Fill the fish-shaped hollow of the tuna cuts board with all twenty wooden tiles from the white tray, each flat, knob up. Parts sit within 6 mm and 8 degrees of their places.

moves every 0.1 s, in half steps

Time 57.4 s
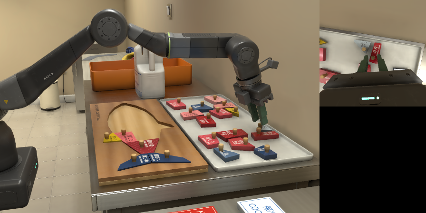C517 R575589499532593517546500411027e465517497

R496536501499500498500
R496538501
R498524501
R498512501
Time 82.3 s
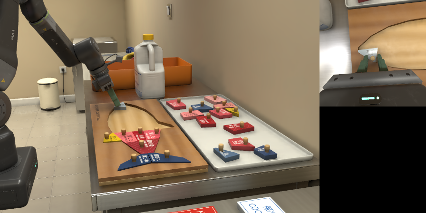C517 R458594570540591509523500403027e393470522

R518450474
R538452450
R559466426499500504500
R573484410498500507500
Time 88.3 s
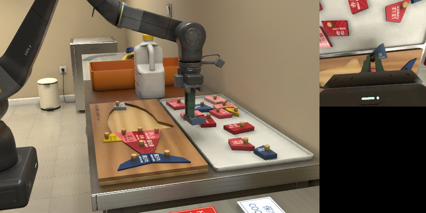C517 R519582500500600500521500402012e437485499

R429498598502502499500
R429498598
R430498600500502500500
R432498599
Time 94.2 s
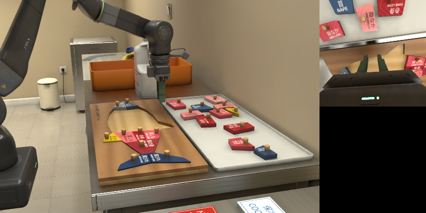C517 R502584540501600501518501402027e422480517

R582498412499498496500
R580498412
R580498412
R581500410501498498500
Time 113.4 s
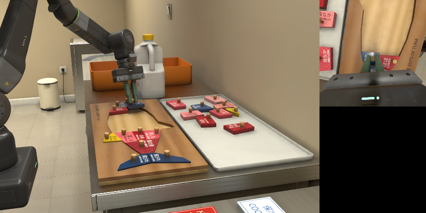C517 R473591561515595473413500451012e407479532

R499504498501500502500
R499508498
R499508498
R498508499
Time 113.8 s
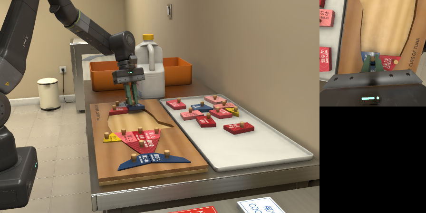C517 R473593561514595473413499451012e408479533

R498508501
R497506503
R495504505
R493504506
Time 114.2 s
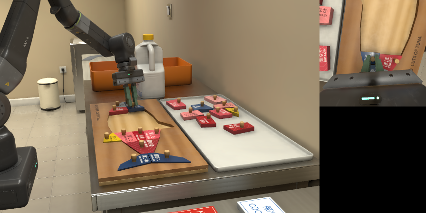C517 R473595562515595473413499451012e409480534

R495502505
R497502503
R498502499500500500515
hold
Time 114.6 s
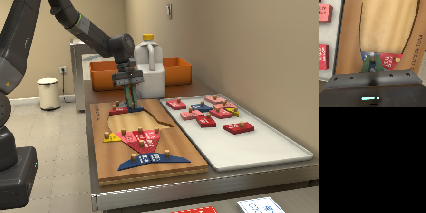C517 R472595563515595473413499451012e409481535

hold
hold
hold
hold
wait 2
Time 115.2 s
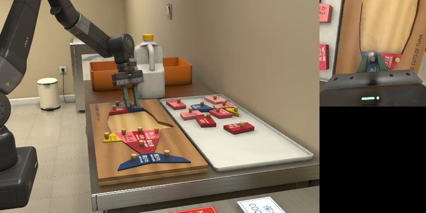C517 R472595563515595473413499451027e409481535

R499480498
R504460499
R525450501502498499500
R554452502500492500500
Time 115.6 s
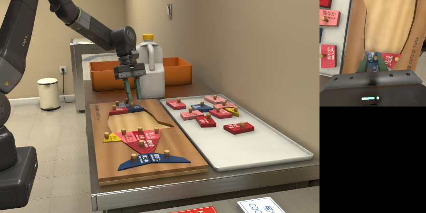C517 R476587564515595473413500450027e408479532

R588466505499476498500
R612484509499458498500
R622494508498444499500
R622498508499438496500
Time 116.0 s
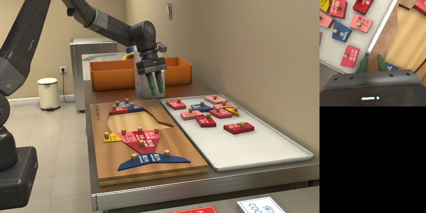C517 R500584566524595479434499425027e417484534

R623498510499436496500
R623498510499434496500
R623500510499434496500
R623500510501434496500
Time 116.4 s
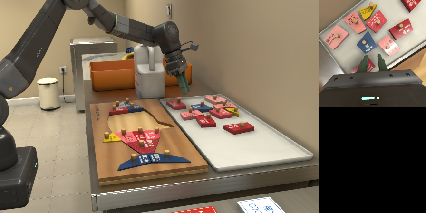C517 R527584568533594492477499403027e430493534

R623498510501436496500
R620500509501438496500
R612508509501452498500
R600516508501468498500
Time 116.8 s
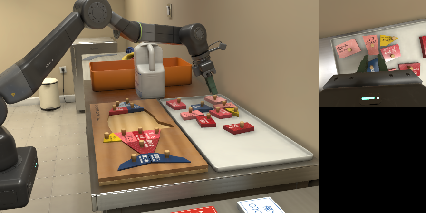C517 R552586571534594505516500401027e446508534

R570522506501482498500
R540522504
R515512500
R502504499
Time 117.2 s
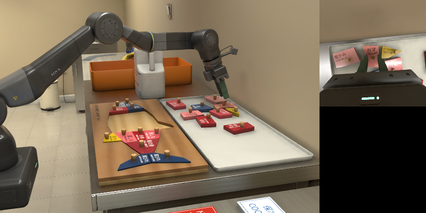C517 R561590571535593508522500402027e454520536

hold
hold
hold
hold
R499516498
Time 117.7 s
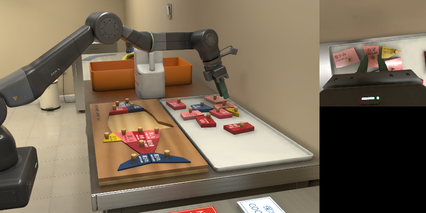C517 R560590572535593508522500402027e454520536

R499534498
R498536499
R498524499
R498510499
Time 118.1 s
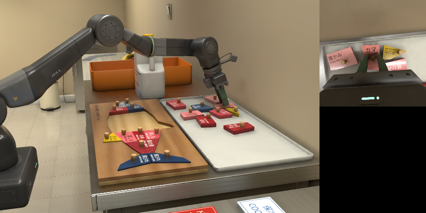C517 R560597572535593508522500402027e455522536

hold
hold
R498498499500500500473
hold
hold
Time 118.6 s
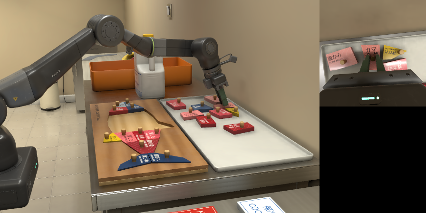C517 R560597572535593508522500402013e455522536

hold
hold
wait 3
R499480498
R497460497
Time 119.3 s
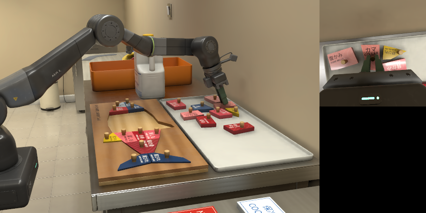C517 R561595572535593508522500402012e455522536

R484440494
R468434490
R435442482
R404462474
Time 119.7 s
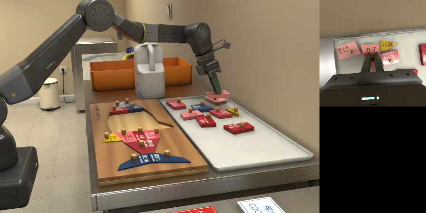C517 R551583569535593508522500402012e448509533

R386480471
R384494469500502500500
R386500471
R386500469501502502500
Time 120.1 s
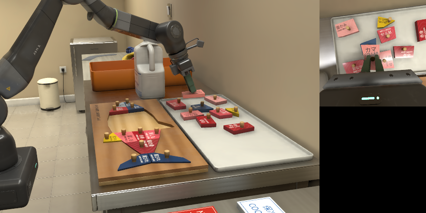C517 R526582563536593508521500402012e430489527

R384500469
R384500469499502502500
R384500471
R384498471500502500500
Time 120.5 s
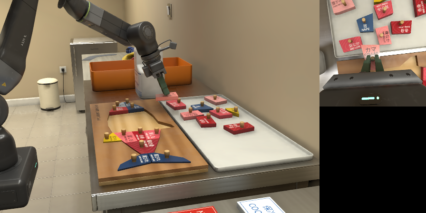C517 R501582557535593507519500402012e414477520

R384498469500502500500
R384498469
R386502471501502502500
R388506470
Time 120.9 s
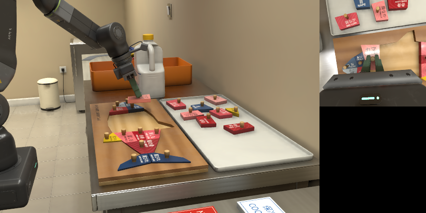C517 R477582551535593507518500402012e398469512

R402518475
R420530480
R453538488
R482536495
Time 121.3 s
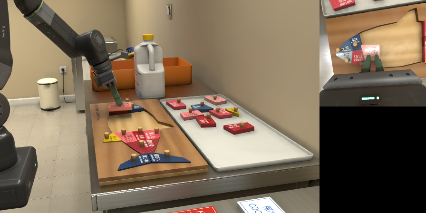C517 R463589547535593507518500402012e390466508

R498522499
hold
hold
R499500498
R502502499
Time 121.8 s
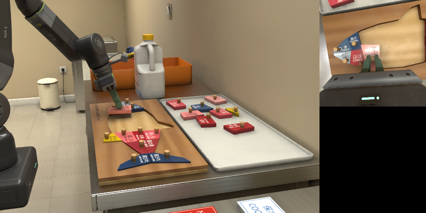C517 R463591547535593507518500402012e392467510

R504506499500502500500
R502508499
R500510500
R498510499
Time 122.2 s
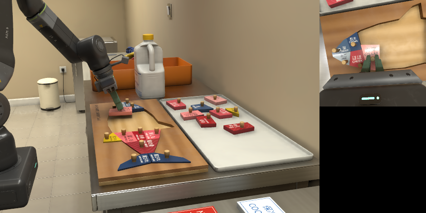C517 R463592548535593506517500401012e393467512

R498510499
R496508501
R494508502
R494506502
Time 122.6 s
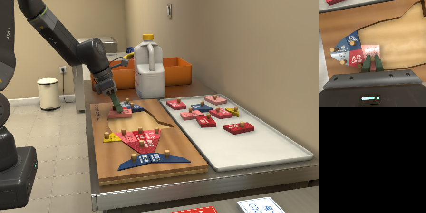C517 R462595548535593506517500401012e395468513

R498504501500500500515
hold
hold
hold
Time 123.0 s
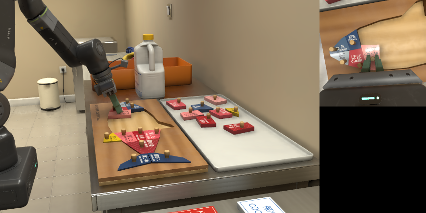C517 R462595548535593506517500401012e395468514

hold
hold
hold
hold
R499482498
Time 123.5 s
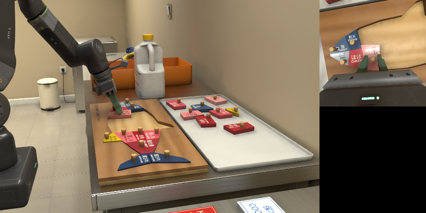C517 R462595548535594506517500401027e395468514

R502464499
R518452505
R542454511
R574466519499500504500
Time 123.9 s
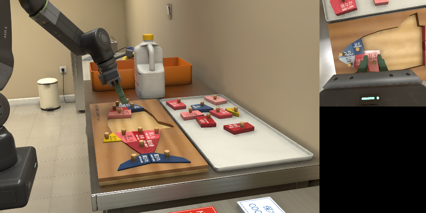C517 R469586550535594506517500402027e392467510

R599482527499498511500
R610492532497498513500
R612498532496498516500
R610498532496498516500
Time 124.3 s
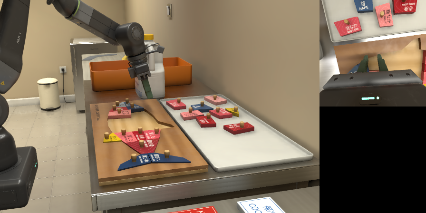C517 R492584557524597504519500402027e408474518

R610498532498498515500
R610498532497498513500
R612498530497498513500
R612498532498498515500
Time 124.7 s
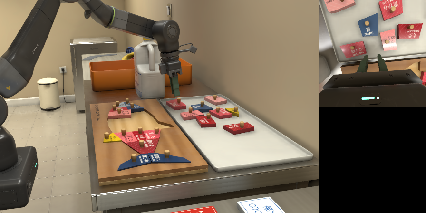C517 R516584564512599502520500402027e428488527

R608500531497498513500
R599510527498498509500
R583516525499498504500
R559522517501500502500
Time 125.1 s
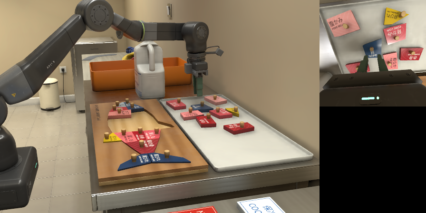C517 R536588570505600501522500402027e447510535

R533522508
R513512503
hold
hold
hold
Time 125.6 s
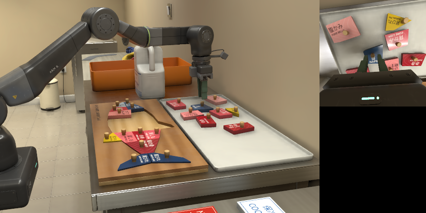C517 R539590571505600501521500402027e451516537

R498516499
R498534499
R498536499500498500500
R498524499
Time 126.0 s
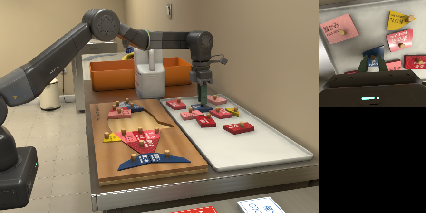C517 R539596571505600501522500402027e452518537

R498512499
hold
hold
R497498497500500500473
hold
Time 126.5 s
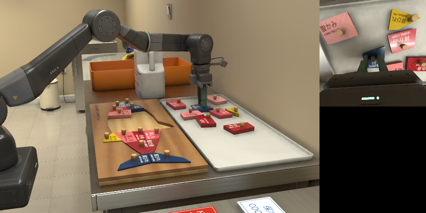C517 R539598571505600501522500402027e452518537

hold
hold
hold
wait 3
R499480498
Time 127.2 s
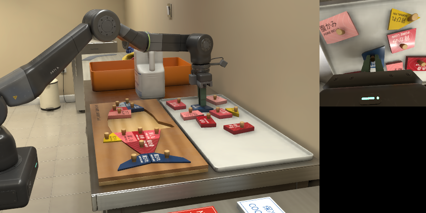C517 R539598571505600501522500402012e452518537

R498462499
R486444495
R472436489
R440442477500502500500
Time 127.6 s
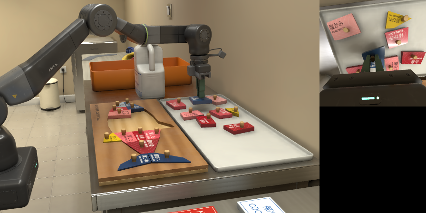C517 R536588570505600501522500403012e448512536

R411460468
R395476464500502500500
R392492461500504500500
R390500461
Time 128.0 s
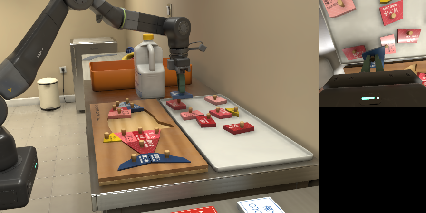C517 R516582563506600501520500402012e432491528

R390500461501502502500
R390500461501502502500
R393506463500504500500
R406518467
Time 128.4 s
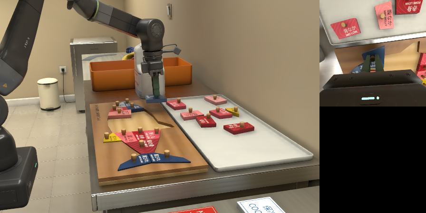C517 R492583556506600501518500402012e416478521

R427530474
R459536486
R484534494
R497520497
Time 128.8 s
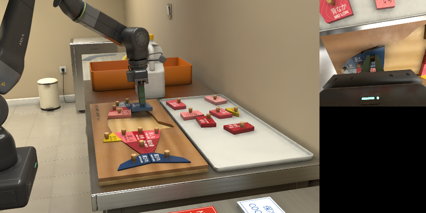C517 R482590552506600501518500402012e412476520

hold
hold
hold
R499500498
R499502496501500502500
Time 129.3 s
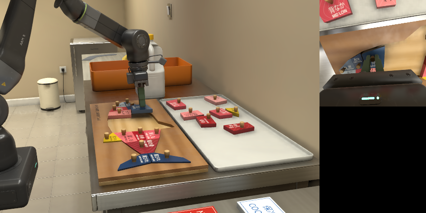C517 R482591552506600501518500402012e413476520

R497506497
R498508499
R498508499
R499508498
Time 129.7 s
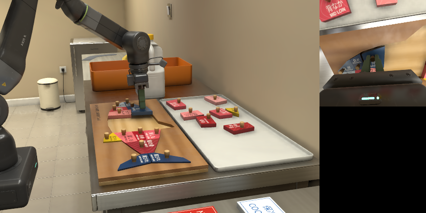C517 R482593552505600501518500402012e414477521

R498508501
R497506505
R496504507
R498502509
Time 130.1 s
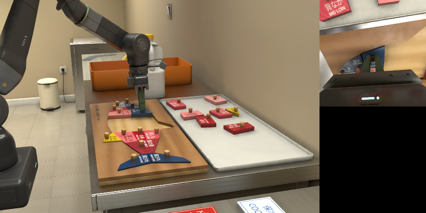C517 R482595553505600501518500402012e415477522

R498502507
R497502503
R498502501500500500515
hold
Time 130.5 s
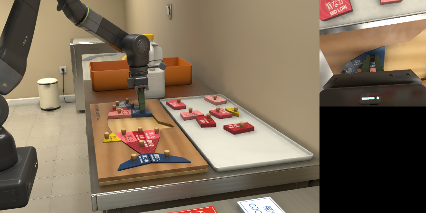C517 R482596554505600501518500402012e415478523

hold
hold
hold
hold
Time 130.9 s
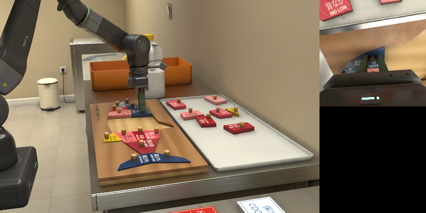C517 R482596554505600501518500402027e415478523

R498498499
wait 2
R498480499
R502462499
R519450507
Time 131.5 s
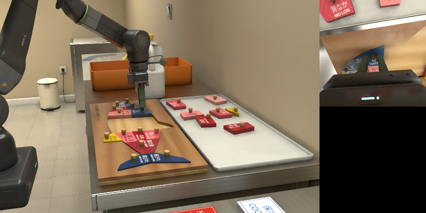C517 R483591555505600501518500402027e413477521

R541452520501500498500
R570464537502500491500
R592480548503498487500
R601494553504498482500
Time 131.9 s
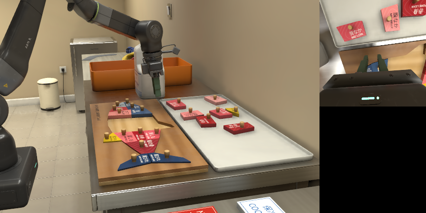C517 R499584563511599503518500402027e418480524

R603498553503498479500
R604498555504498476500
R604498555506498478500
R603498553506498478500
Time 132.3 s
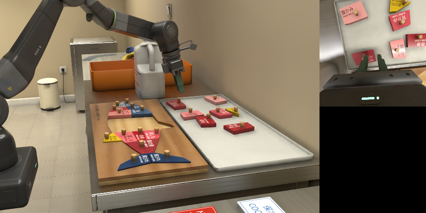C517 R522584576526596506520500402027e429491532

R603498553504498476500
R604498555504498476500
R602500555506498478500
R594508549505498482500
